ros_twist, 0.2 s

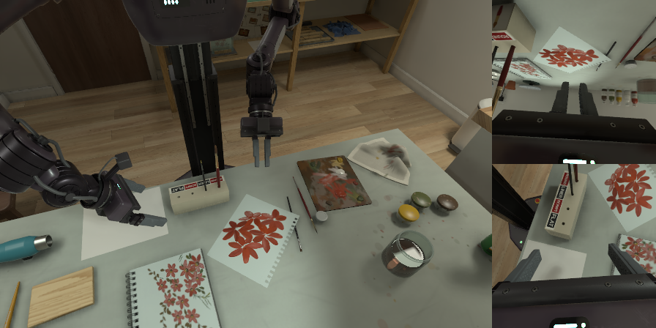R 396 -188 114, -21 52 -83, 93 37 0, 110. L 351 113 125, 76 -19 -63, 21 98 -5, 16. Base. Camera 808 -69 658, -64 19 -74, 28 96 1

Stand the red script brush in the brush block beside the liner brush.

right_twist: {linear: {x: 0.000, y: 0.000, z: 0.000}, angular: {x: 0.00, y: 0.00, z: 0.00}}
right_gripper: {position: 0.110}
left_twist: {linear: {x: 0.090, y: 0.089, z: -0.067}, angular: {x: 0.11, y: 0.68, z: 0.11}}
left_gripper: {position: 0.016}
cmd_vel: {linear: {x: 0.000, y: 0.000}, angular: {z: 0.00}}
